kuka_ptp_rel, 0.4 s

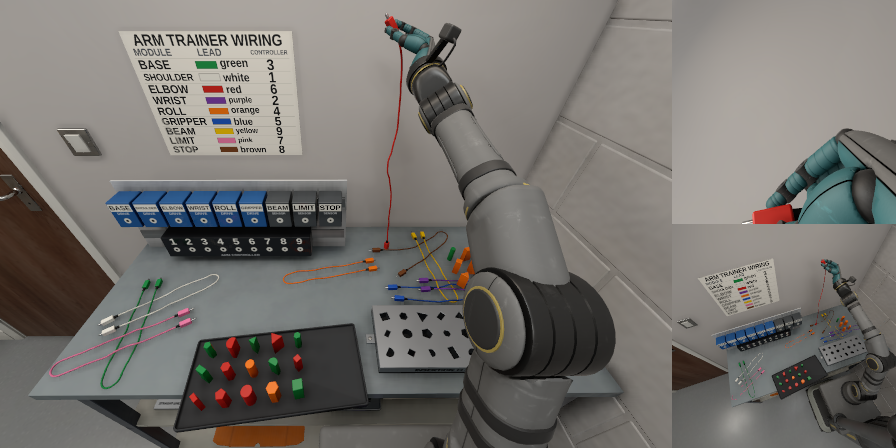R joints 15 14 17 66 137 14 -31, 637 43 640, 56 68 46, 77 -64 0, 0, tips 3 30 103, 14 46 105, 5 38 53. Torso joints 534. Base. Camera 25 158 667, 77 -1 -63, -1 -100 0

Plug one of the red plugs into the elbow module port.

PTP_REL {A1 -7.16, A2 -10.49, A3 -6.17, A4 9.11, A5 18.27, A6 -3.39, A7 -17.22}
GRIP(0.5)
SET_thumb({thumb_x -1.3, thumb_y -0.5, thumb_z 0.8})
SET_index({index_x 0.1, index_y -1.2, index_z -0.4})
